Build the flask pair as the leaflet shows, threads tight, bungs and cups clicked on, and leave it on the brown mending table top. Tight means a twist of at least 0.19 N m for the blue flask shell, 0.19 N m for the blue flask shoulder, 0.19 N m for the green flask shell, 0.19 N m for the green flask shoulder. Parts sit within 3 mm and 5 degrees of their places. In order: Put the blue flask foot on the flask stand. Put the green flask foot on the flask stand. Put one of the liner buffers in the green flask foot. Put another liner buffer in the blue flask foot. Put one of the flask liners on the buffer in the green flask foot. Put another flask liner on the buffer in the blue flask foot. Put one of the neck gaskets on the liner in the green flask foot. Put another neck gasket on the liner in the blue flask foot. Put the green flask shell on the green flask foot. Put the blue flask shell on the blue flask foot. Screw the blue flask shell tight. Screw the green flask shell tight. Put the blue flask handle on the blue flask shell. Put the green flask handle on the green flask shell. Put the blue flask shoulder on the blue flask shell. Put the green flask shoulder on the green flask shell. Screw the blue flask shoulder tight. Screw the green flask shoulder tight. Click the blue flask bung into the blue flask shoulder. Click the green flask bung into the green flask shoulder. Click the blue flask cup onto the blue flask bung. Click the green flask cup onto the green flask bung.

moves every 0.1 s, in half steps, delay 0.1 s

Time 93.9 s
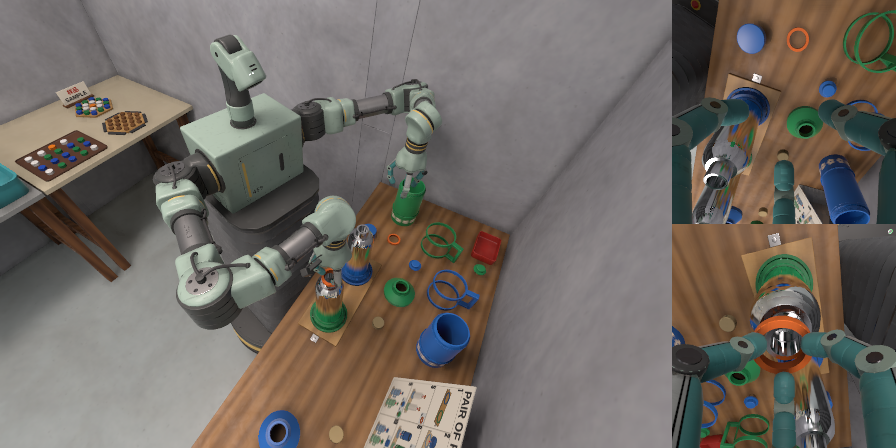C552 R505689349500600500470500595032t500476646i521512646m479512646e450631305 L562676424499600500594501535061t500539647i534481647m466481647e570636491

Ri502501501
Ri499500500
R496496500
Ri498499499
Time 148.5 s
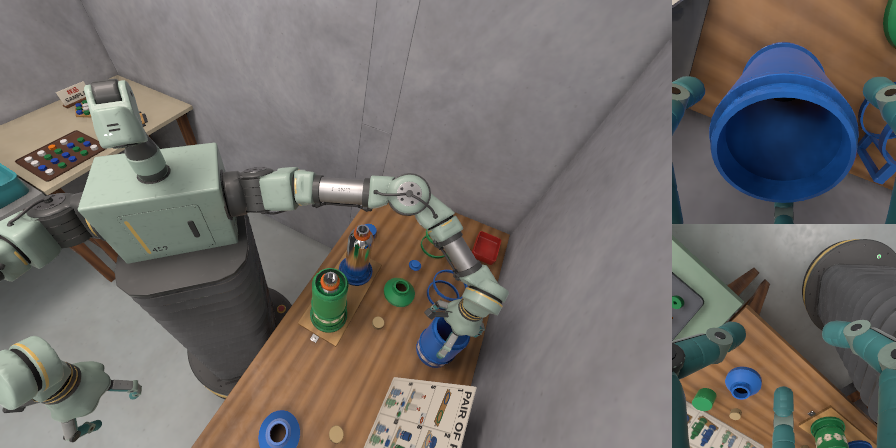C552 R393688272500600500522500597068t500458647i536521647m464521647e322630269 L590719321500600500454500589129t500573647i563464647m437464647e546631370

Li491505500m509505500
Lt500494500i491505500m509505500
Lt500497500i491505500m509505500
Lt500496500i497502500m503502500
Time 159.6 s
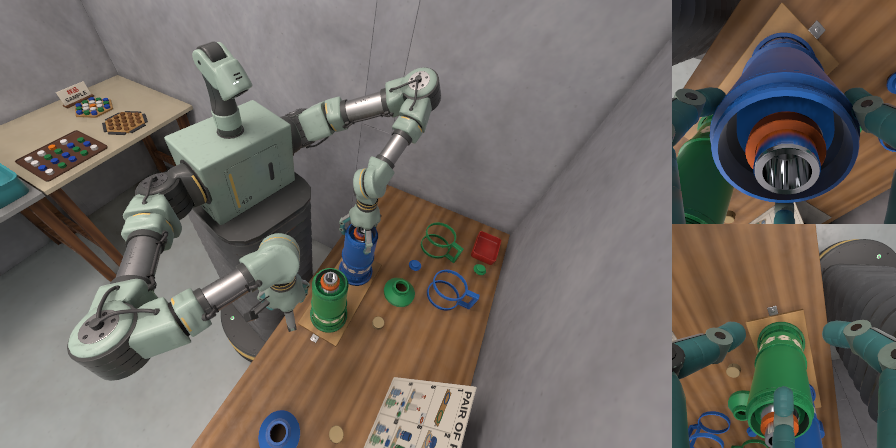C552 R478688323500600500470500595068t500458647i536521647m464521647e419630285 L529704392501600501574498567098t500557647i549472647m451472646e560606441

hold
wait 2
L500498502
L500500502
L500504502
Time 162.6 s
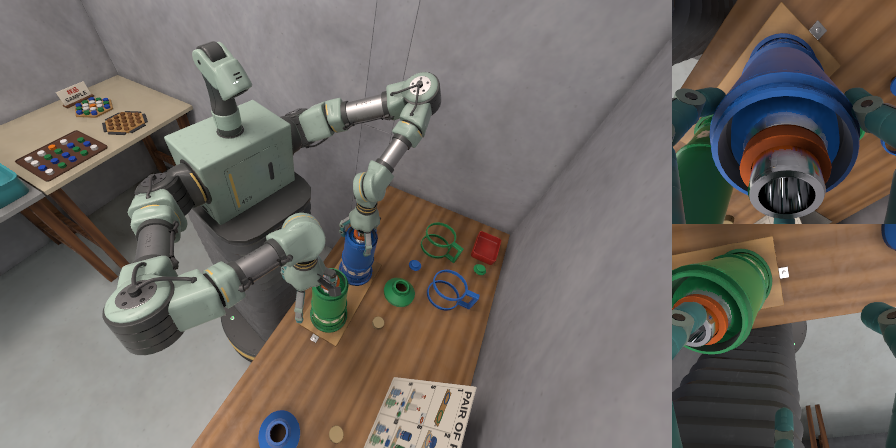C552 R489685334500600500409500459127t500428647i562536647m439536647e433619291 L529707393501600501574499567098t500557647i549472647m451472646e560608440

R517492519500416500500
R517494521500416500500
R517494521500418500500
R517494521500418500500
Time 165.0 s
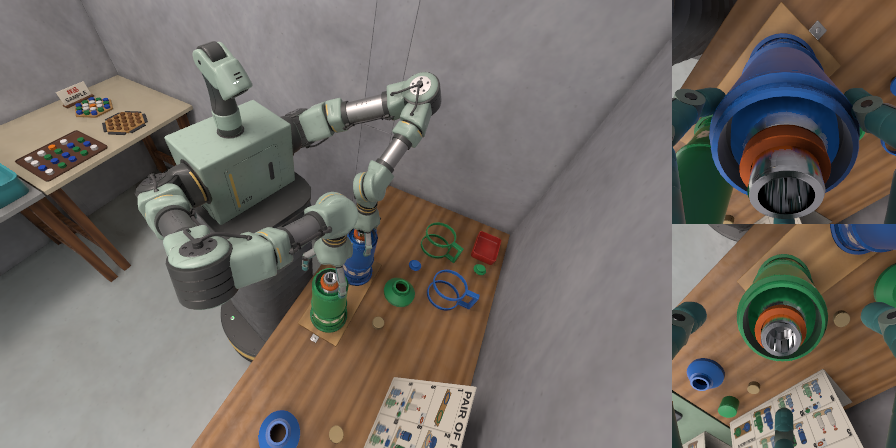C552 R505686349500600500599500484127t500428647i562536647m439536647e453611305 L529707393501600501574499567098t500557647i549472647m451472646e560608440

R496516500500486500500t500504500i497498500m503498500 Lt500479499i466516494m535517494
R494534500500474500500t500509501i490494502m510494502 Lt500493500i488505500m512506500
R494552500500462500500t500503500i498499500m502499500 Lt500501500i501500500m499500500
R494558500500458500500t500508501i488493501m511494501 L498498500500494500500t500502500i502499500m499499500
R496562500500462500500t500519500i475486499m524486499 L498498500500468500500t500503500i502499500m498499500
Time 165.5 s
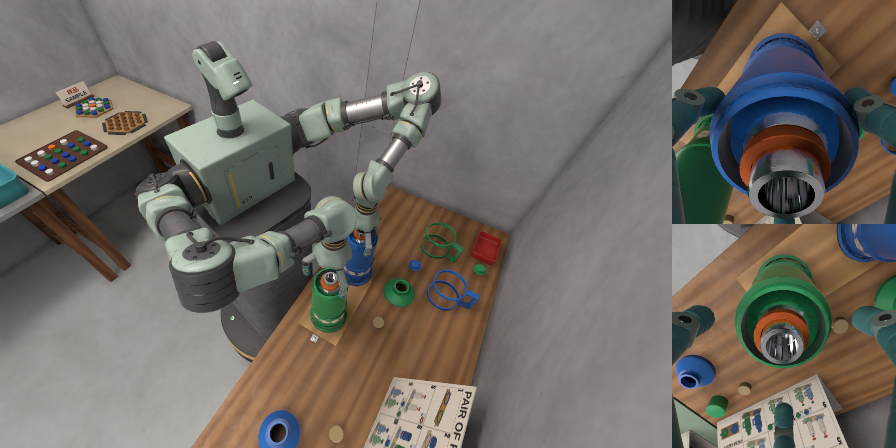C552 R504690349500600500600500495114t500434647i556532648m444532648e453614305 L529707393501600501574499567100t500558647i550471647m449471647e560608440

R496566500500470500500t500500499i498499500m502499500 L496498500500444500500t500504500i503498500m497498500
R496566500500482500500t500491499i512507499m489506499 L496498502500446500500t500508500i507495500m492495500
R496560500t500487499i518510499m483510499 L496496502500466498500m494496500
R496544500i511506498m489506498 Lt500504500i504497500
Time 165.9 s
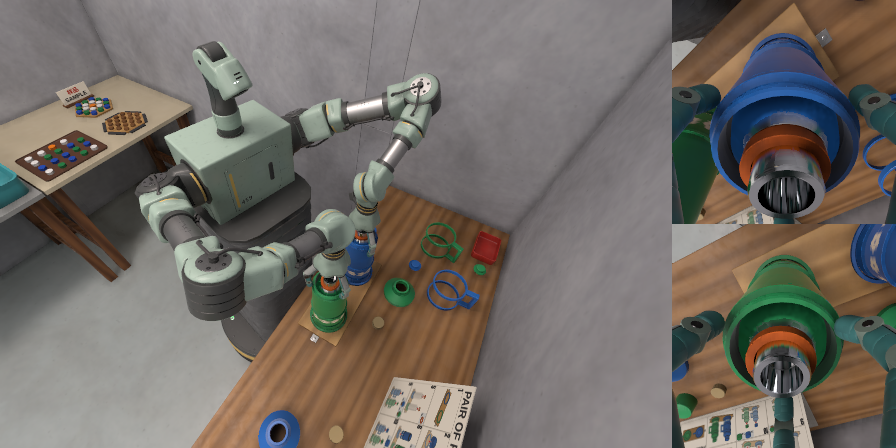C552 R504701349500600500599500514101t500438647i549529648m451528648e456620304 L529707393501600501557499582111t500564647i555469647m445469647e561609440

Ri504502499m496502499
R496504500500500498500i501500500
L496498500
hold
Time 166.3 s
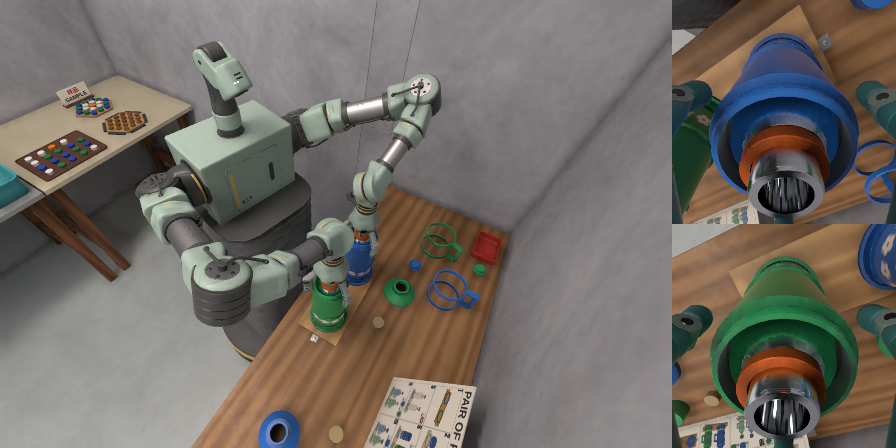C552 R504707349500600500599500515120t500433647i559534647m441534647e457623304 L529707393501600501552498585119t500568647i559466647m442466647e561609440

hold
L498498500
Rt500505500i497499500m503498500 Lt500495500i497502500m503502500
Rt500512500i490495500m510494500 Lt500487500i490506500m510506500
Rm510494500 Lm510506500
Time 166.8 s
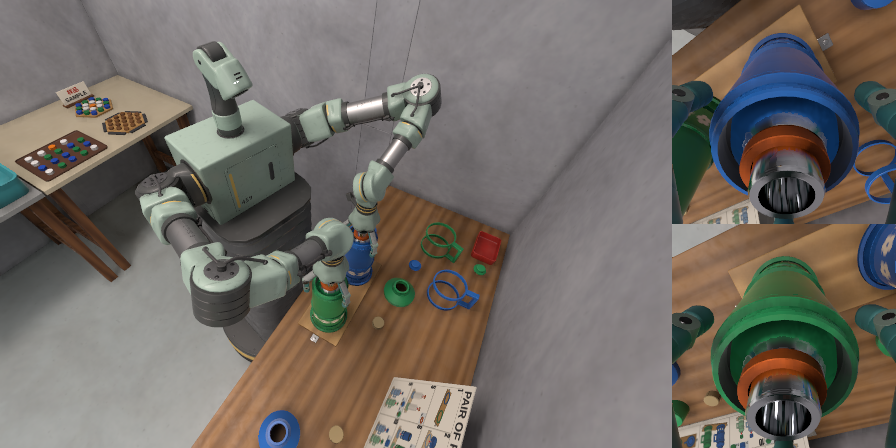C552 R504707349500600500599500516115t500435647i557533647m443533647e456624303 L529707393501600501553498585115t500565647i557467647m443467647e561609440

Rt500508500i491494500m509495500 Li491505500m509505500
Rt500493500i501500500m501500500 Lt500507500i500500499m501500500
R498500500t500506501i485491500m516491500 L496500500t500494500i485509499m516510499
R498502502t500521499i468482495m532482495 L496502500t500478499i469518495m532519495
R496504502t500533495i456475487m544475487 L496504502t500467496i456524488m544525488
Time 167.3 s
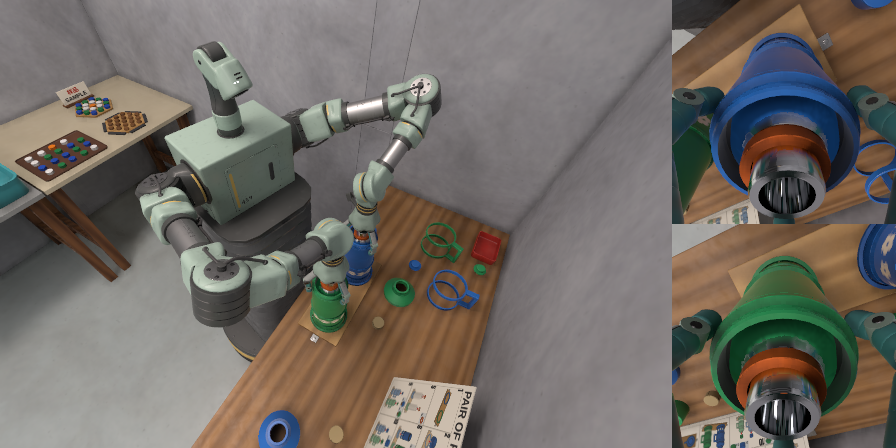C552 R504707349500600500599500515100t500441647i550528647m450528647e456624303 L529707393501600501553498585100t500560647i550472646m450472646e561609440

R496506502 L498504502
Rt500530496i458477488 Li458523488
R496504500 L498504502
hold
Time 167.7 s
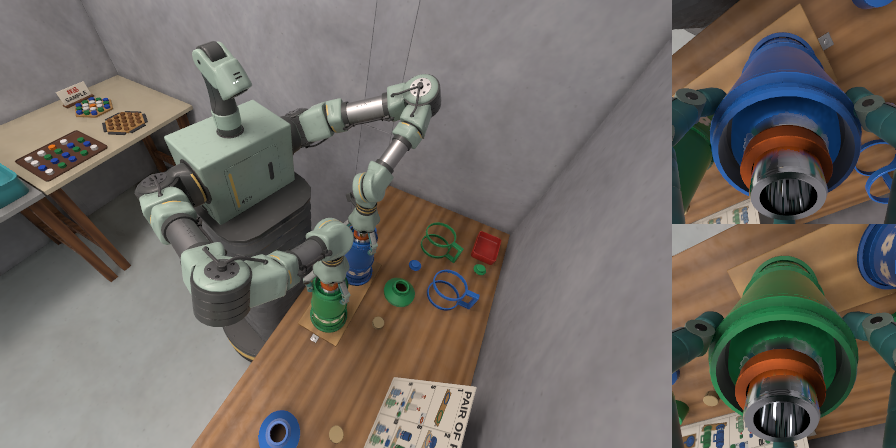C552 R504707349500600500599500516098t500442647i549528647m451528647e457624303 L529707393501600501553498585098t500558647i549473646m451472646e561609440

Lt500470496i459522489m542523488
R496506500 L498506502t500471497i460522490m541523489
R496508500500506500500 L498508502500504500500
R496508500500536500500 L498506502500532500500t500472497i461521490m540522490
R496506500500570500500 L498504502500566500500
R496504500502598500500 L498504502500592500500
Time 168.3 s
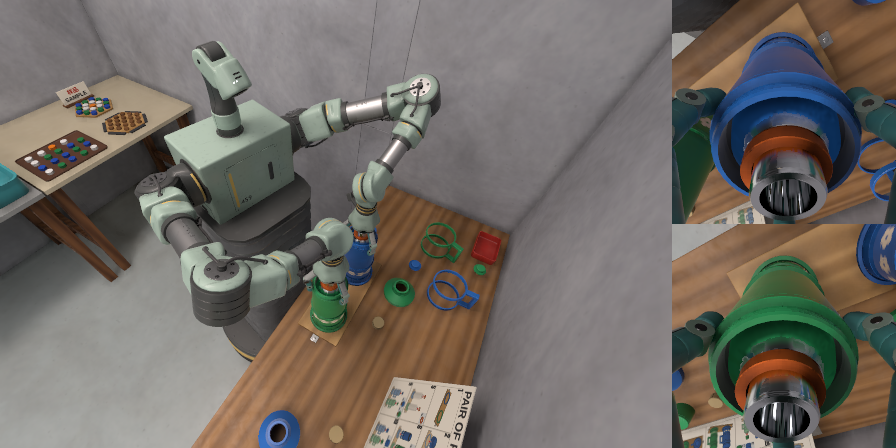C552 R504707349500600500600500507098t500442647i549528647m451528647e457624303 L529707393501600501559499581098t500558647i549473646m451472646e561609440

R496504500502612500500 L498504502500604500500t500473497i462521491m539522490
R496504500500616500500 L498504502500606500500
R496504502500616500500 L498504502500608500500i462520491m539521490
R496504502500616500500 L498504502500608500500
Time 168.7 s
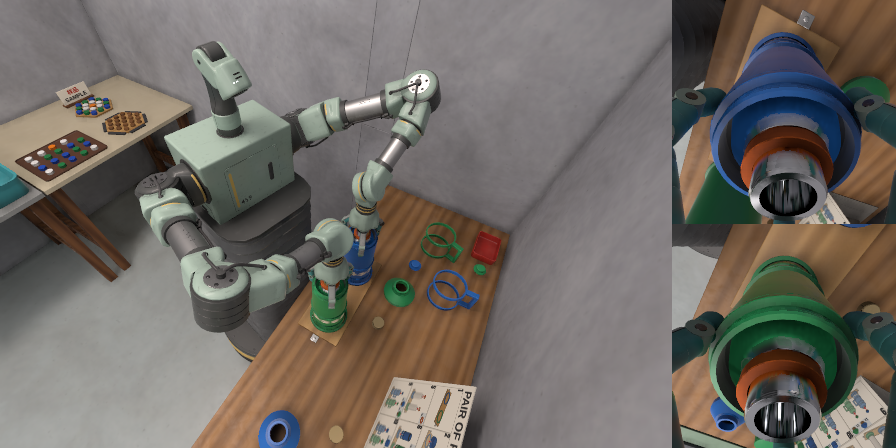C552 R504707349500600500586500449098t500442647i549528647m451528647e456627302 L529707393502600500593499537098t500559647i549473646m451472646e559606439

R496504502500616500500 L498502502500608500500
R496504500500616500500 L498502500500608500500
R496504500500614500500 L498504500500608500500
R496504500500614500500 L498504500500608500500
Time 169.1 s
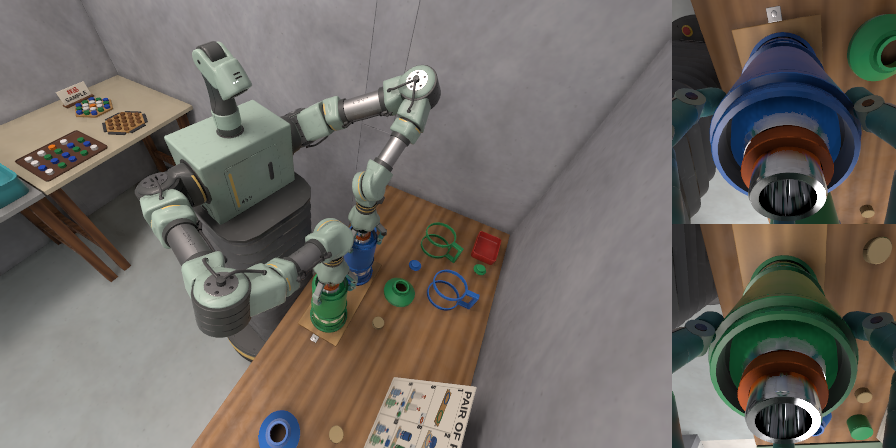C552 R504707349500600500537500407098t500442647i549528647m451528647e456630301 L529708393501600499597499477098t500558647i549473646m451472646e557602437

R498506502500616500500 L498504500500608500500
R498504502500616500500 L498502500500608500500
R498504500500616500500 L498502500500608500500
R496504500500616500500 L498504500500606500500
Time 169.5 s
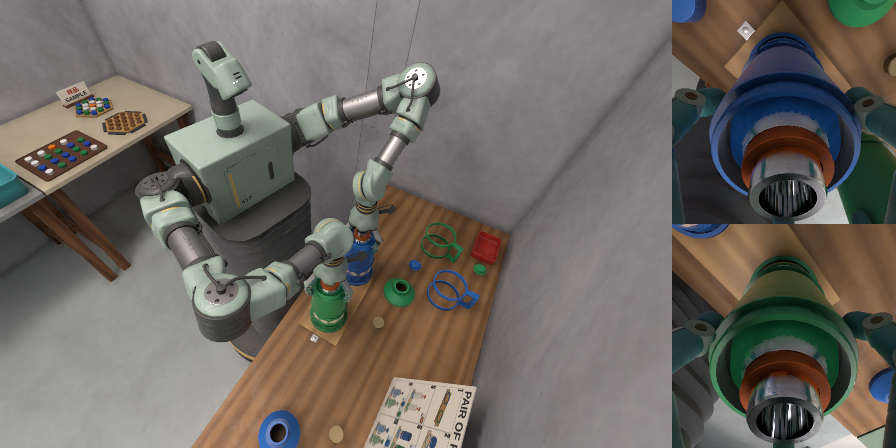C552 R504707349500600500474500403098t500442647i549528647m451528647e456634300 L529708393501600499567499426098t500558647i549473646m451472646e556601437

R498504500500616500500 L498504500500606500500
R498504502500616500500i457478488 L498504500500608500500
R498504500500616500500 L498502498500608500500
R498504500500616500500 L498502498500608500500
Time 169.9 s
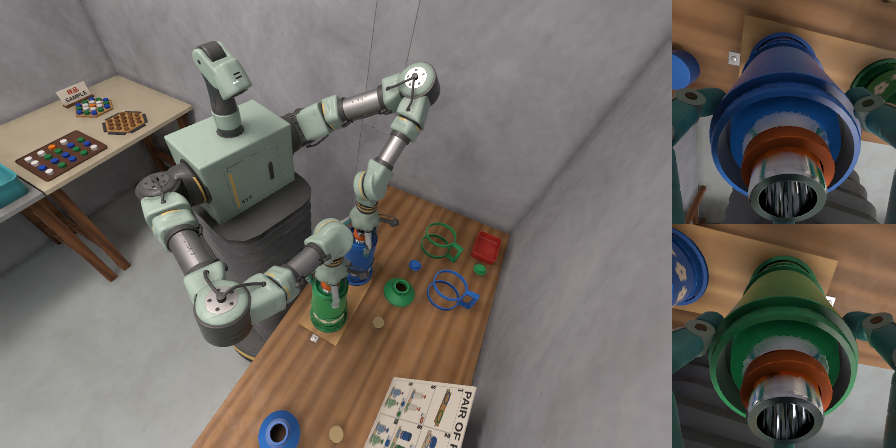C552 R504707349500600500421500438098t500442647i549528647m451528647e455639300 L529708393500600498514499401098t500558647i549473646m451472646e556600437

R498504500500616500500 L498502498500608500500
R498504500500616500500 L496504500500608500500
R498504500500616500500 L496504500500608500500
R498504500500616500500 L496502500500608500500
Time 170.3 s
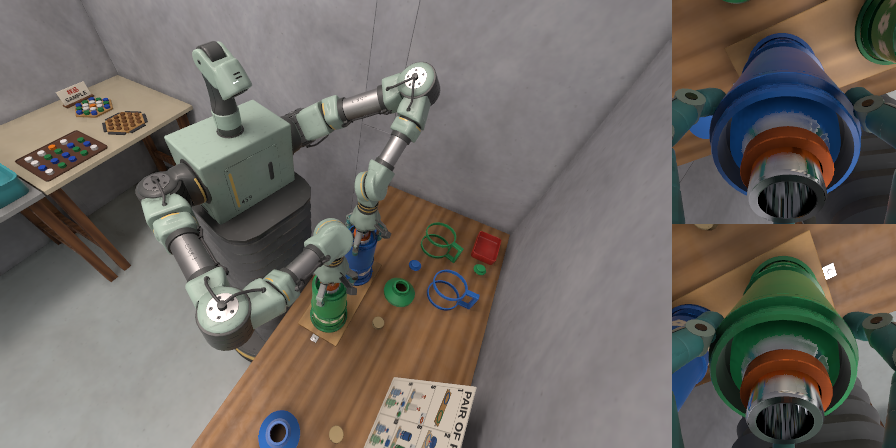C552 R504707349500600500400500498098t500442647i549528647m451528647e455644299 L529708393499600499456499410098t500558647i549472646m451472646e556600437

R498504500500616500500 L496502500500608500500
R498504500500614500500 L496504500500608500500
R496504500500614500500 L496504502500608500500
R498504500500616500500 L496504502500608500500
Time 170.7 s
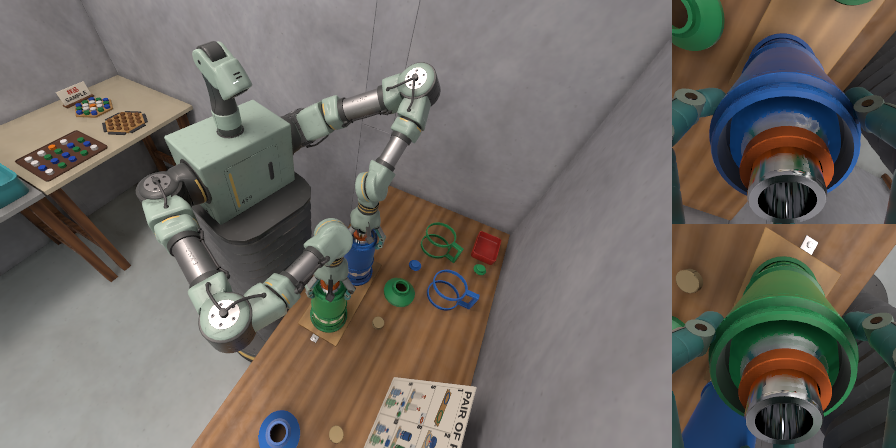C552 R504708349500600500419500558098t500442647i549528647m451528647e455649299 L529708393499600499413499451098t500558647i549472646m451472646e556601437

R496504500500616500500 L496502502500606500500
R498506500500616500500 L496502502500606500500
R496504500500616500500 L496504502500606500500
R496504500500616500500 L496504502500608500500
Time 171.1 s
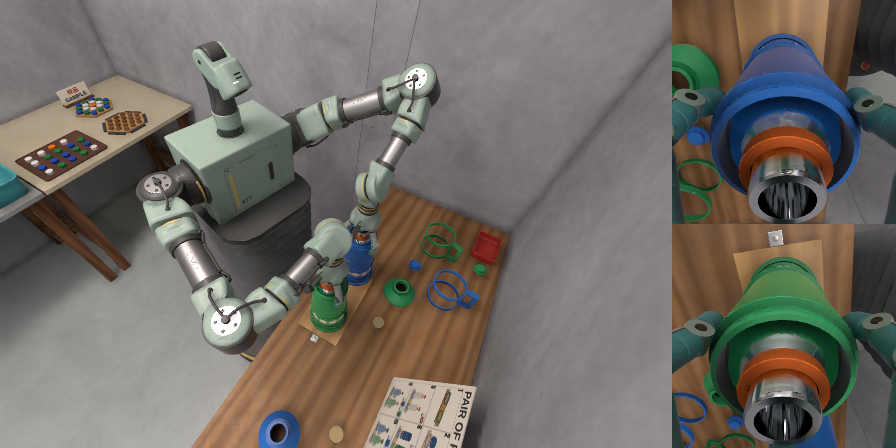C552 R504708349500600500470500595098t500442647i549528647m451528647e455654300 L529708393499600500400499509098t500558647i549472646m451472646e556601437

R496504500500616500500m543477487 L496504502500608500500
R496504500500616500500 L496504502500608500500
R496504500500616500500 L496504502500608500500
R496504500500616500500 L496504502500608500500
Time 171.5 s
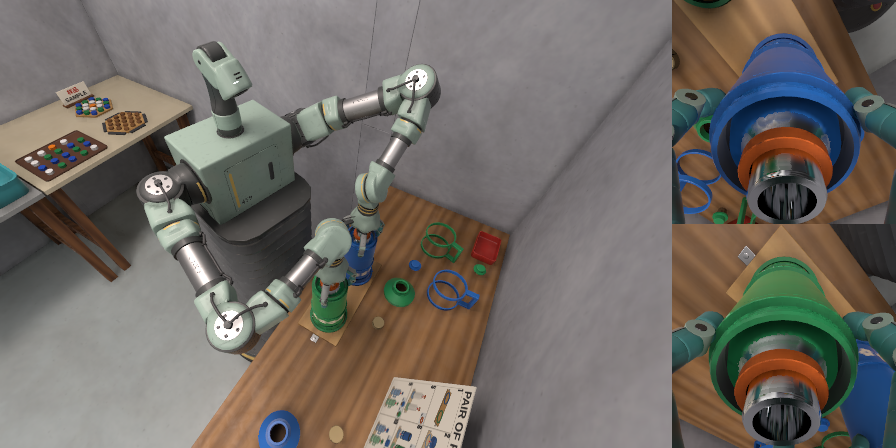C552 R504708349500600500534500594098t500442647i549528647m451528647e455660301 L529708393499600501423499563098t500558647i549472646m451472646e557601436

R496504500500616500500 L496504504500608500500
R496504500500616500500 L496504504500608500500
R496504500500616500500 L496504504500608500500i461519491
R496504500500616500500 L496504504500608500500
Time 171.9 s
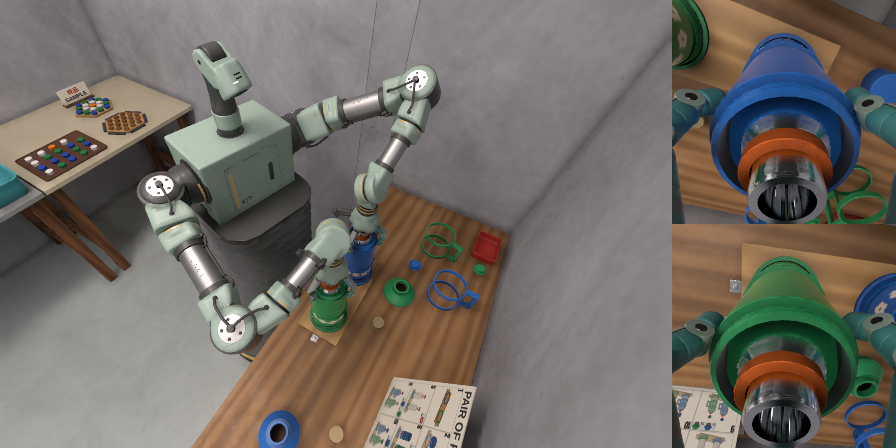C552 R504708349500600500584500555098t500442647i549528647m451528647e455666303 L529708392500600501472499596098t500558647i549472646m451472646e557602436

R496504500500610500500 L496504504500602500500
R496504500500580500500 L498504504500574500500
hold
hold
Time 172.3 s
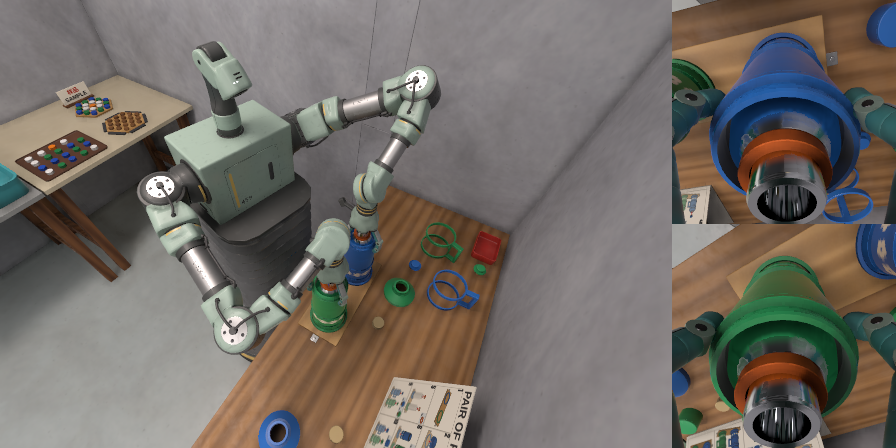C552 R504708349500600500600500502098t500442647i549528647m451528647e455671304 L529708393501600501523499597098t500558647i548472646m451472646e557602436

hold
R496504502500502500500
hold
hold
R496500500t500515500i477488498m523488498 L498498502t500486500i480511498m521511498e510518508
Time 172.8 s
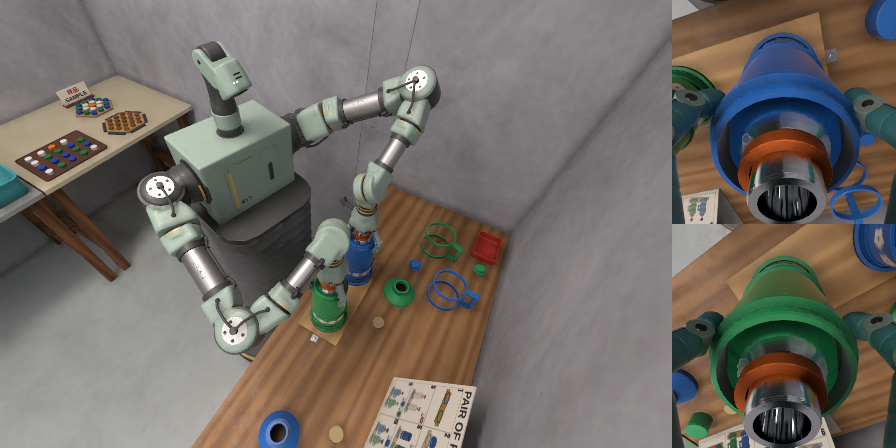C552 R504708349500600500600500499098t500442647i549528647m451528647e455671305 L529708393501600501527499596098t500558647i548472646m451472646e557602436

R496498500500494500500t500499500i500500501m500500501 L498494502500494500500t500499500i500500501m500500501e510516510
R496498500500458500500t500498500i501501500m499501500 L498494502500462500500t500502500i501499500m499499500e511520513
R498498500500414500500t500497500i502501500m498501500e499462486 L498494502500424500500t500503500i502499500m498499500
R496498500500380500500t500497500i503501500m498501500 L496496502500392500500t500504500i502499500m497499500
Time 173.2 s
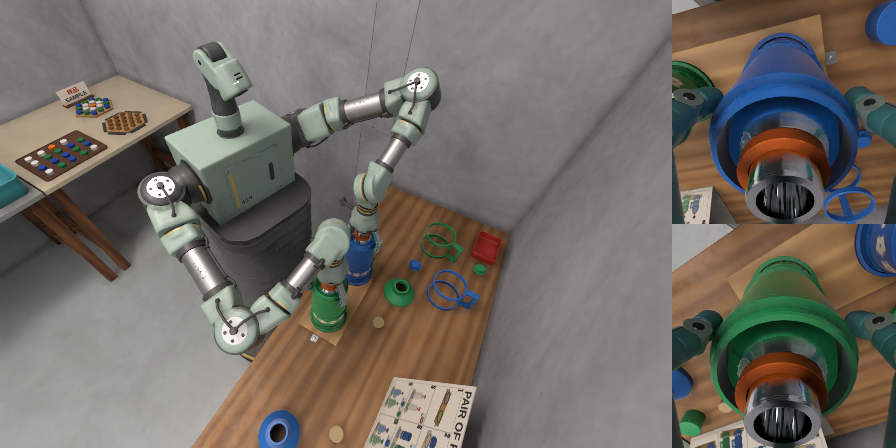C552 R504708349500600500600500509103t500440647i551530647m449530647e455671304 L529708393500600501517499598103t500560647i551471647m449470647e558604437

R496496500500366500500t500493500i506503500m494504500 L496496502500378500500t500507500i506496500m494498500
R496496502500364500500t500493500i508504500m493504500 L496498502500376500500t500507500i507495500m492496500e513524513
R498496502500362500500i505503500 L498498502500376500500t500504500i505497500m495497500
R498498500500362500500 L498498500500374500500m498499500
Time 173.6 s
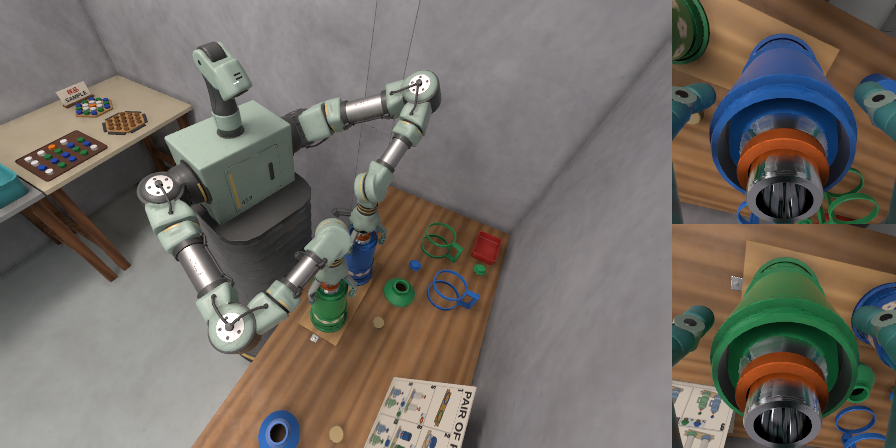C552 R504708349500600500567500574117t500433647i558533647m443533647e455663302 L529708393499600501453499588117t500567647i557467647m442467647e560606439

R498498500500362500500 L498498500500374500500e513528513
R498498500500362500500 L498498500500374500500
R496496500500362500500 L496498500500376500500
R498496500500362500500t500501500e500462496 L496498502500376500500e511528513
